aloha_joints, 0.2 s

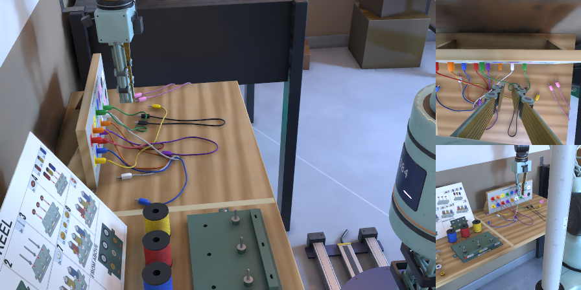R joints 23 47 94 0 40 -17, 799 -332 131, 0 0 -100, -11 -99 0, 22. Torso joints 160. Base. Camera 649 902 766, -6 -83 -56, -100 9 -2
[0.409, 0.814, 1.634, 0.005, 0.694, -0.305, 0.13, 0.160, 0.000, 0.000, 0.000]

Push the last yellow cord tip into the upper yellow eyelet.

[0.463, 0.833, 1.653, -0.008, 0.657, -0.279, 0.13, 0.160, 0.000, 0.000, 0.000]
